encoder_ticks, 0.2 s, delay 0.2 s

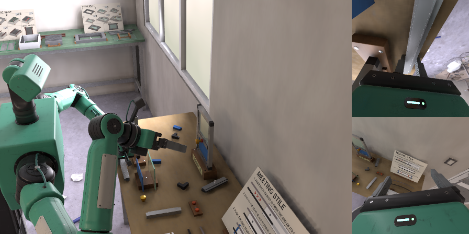R joints 75 73 -17 127 -95 94 11, 472 -368 635, 83 17 -54, 41 -84 36, 110. L joints 46 66 -85 115 43 -89 -32, 407 438 17, -2 44 -90, -100 -1 1, 27. Torso joints 776. Base. Camera 259 -1249 1253, 22 84 -50, 97 -26 -1
2901,2875,1850,3497,965,3120,2171,110,2573,2803,1080,3353,2541,1038,1683,27,776,0,0,2048

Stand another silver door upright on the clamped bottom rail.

2901,2875,1850,3497,965,3120,2171,110,2601,2833,1106,3403,2577,995,1671,17,776,0,0,2048
